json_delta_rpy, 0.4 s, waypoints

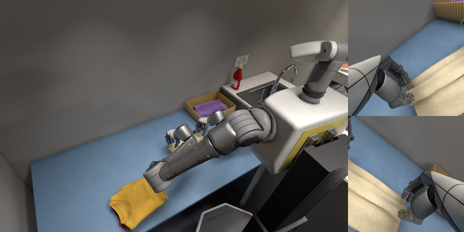R 537 73 74, -4 -1 -100, 98 17 -4, 27, tips 15 29 134, 25 72 135, 7 72 135, -11 72 132. L 504 287 74, -3 -1 -100, -98 -17 3, 26, tips 15 -30 134, 25 -72 135, 7 -71 135, -11 -73 131. Base. Camera -293 676 1081, 68 -32 -66, -38 -92 5

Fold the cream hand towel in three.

{"right": {"position": {"x": 17.9, "y": 2.9, "z": -2.0}, "rotation": {"roll": -0.6, "pitch": 4.9, "yaw": 0.0}, "grip": 0.13, "thumb": {"thumb_x": 1.7, "thumb_y": 8.9, "thumb_z": 0.0}, "index": {"index_x": -0.6, "index_y": -7.8, "index_z": 0.5}, "middle": {"middle_x": 0.0, "middle_y": -8.2, "middle_z": 0.5}, "ring": {"ring_x": 0.0, "ring_y": -8.2, "ring_z": 0.0}}, "left": {"position": {"x": 17.3, "y": 2.7, "z": -1.2}, "rotation": {"roll": -0.8, "pitch": 5.4, "yaw": -0.1}, "grip": 0.14, "thumb": {"thumb_x": 0.5, "thumb_y": -6.2, "thumb_z": -0.4}, "index": {"index_x": 0.2, "index_y": 7.3, "index_z": 0.0}, "middle": {"middle_x": 0.0, "middle_y": 5.9, "middle_z": 0.0}, "ring": {"ring_x": 0.0, "ring_y": 7.0, "ring_z": 0.0}}}
